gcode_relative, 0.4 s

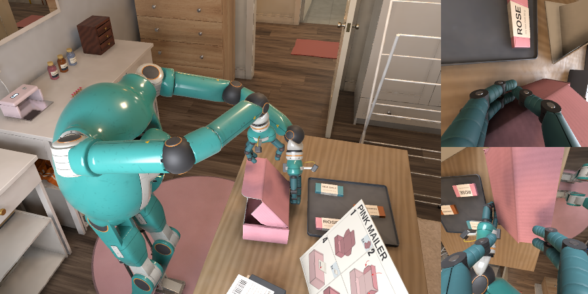R 508 92 235, 12 19 -97, -98 -13 -15, 59, tips 0 -39 146, 12 38 147, -12 38 146. L 623 100 54, 18 -56 -81, -1 -83 56, 0, tips 0 4 145, 12 -4 146, -12 -6 146. Base. Camera 690 -886 1061, -26 74 -62, 95 31 -2

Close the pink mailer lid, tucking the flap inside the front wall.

T1 G91 G1 X-12.7 Y-4.6 Z-35.9 A-4.1 B1.5 C-0.1 S59.9
